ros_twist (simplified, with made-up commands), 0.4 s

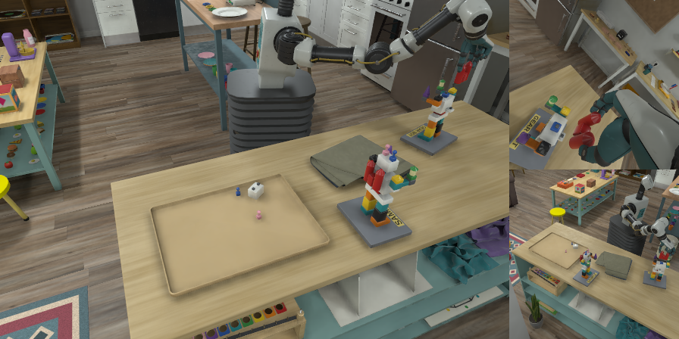R 639 -379 344, 1 -1 -100, 82 57 0, 56, tips 15 12 124, 23 83 125, 6 83 125, -10 43 56, -22 42 51. Base. Camera -150 -1565 833, 3 79 -62, 100 -4 -1

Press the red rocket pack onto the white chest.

twist: {linear: {x: 0.021, y: 0.001, z: -0.060}, angular: {x: 0.00, y: 0.00, z: 0.00}}
gripper: {position: 0.042}
thumb: {thumb_x: 0.000, thumb_y: 0.000, thumb_z: 0.000}
index: {index_x: 0.000, index_y: 0.000, index_z: 0.000}
middle: {middle_x: 0.000, middle_y: 0.000, middle_z: 0.000}
ring: {ring_x: 0.000, ring_y: 0.000, ring_z: 0.000}
little: {little_x: 0.000, little_y: 0.000, little_z: 0.000}
cmd_vel: {linear: {x: 0.000, y: 0.000}, angular: {z: 0.000}}
